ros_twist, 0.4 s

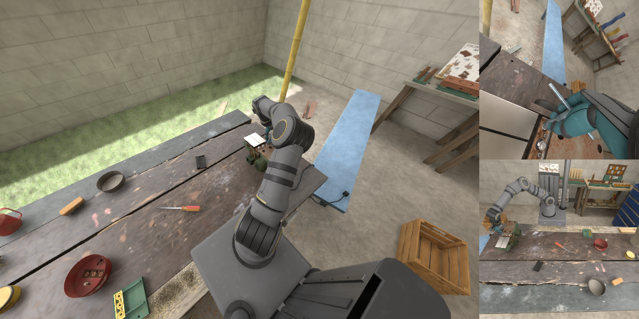R 375 -381 968, -2 27 -96, -47 -85 -23, 3, tips 13 32 105, 20 48 105, 5 47 105. Base. Head -38 52. Camera -1 111 1560, 49 -39 -78, -62 -78 0

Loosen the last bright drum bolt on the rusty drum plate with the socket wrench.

twist: {linear: {x: 0.003, y: 0.019, z: -0.001}, angular: {x: -0.51, y: 0.04, z: 0.02}}
gripper: {position: 0.000}
thumb: {thumb_x: 0.000, thumb_y: 0.000, thumb_z: 0.000}
index: {index_x: 0.000, index_y: 0.000, index_z: 0.000}
middle: {middle_x: 0.000, middle_y: 0.000, middle_z: 0.000}
cmd_vel: {linear: {x: 0.000, y: 0.000}, angular: {z: 0.000}}
head: {pan: 0.00, tilt: 0.00}
